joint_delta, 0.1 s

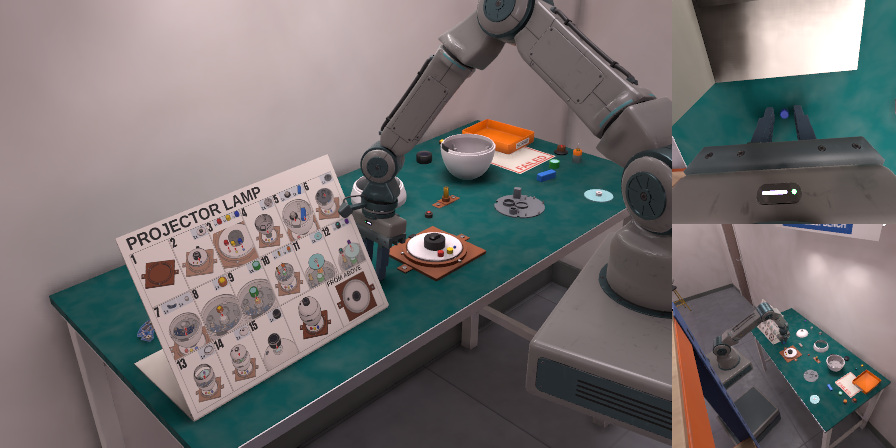R joints 29 58 29 100 -33 30 -60, 579 -38 18, 3 15 -99, 97 -23 -1, 28. Torso joints 589. Base. Camera -90 977 790, 52 -70 -48, -82 -57 -5

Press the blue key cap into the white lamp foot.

R500501500499500499500500 B500500500
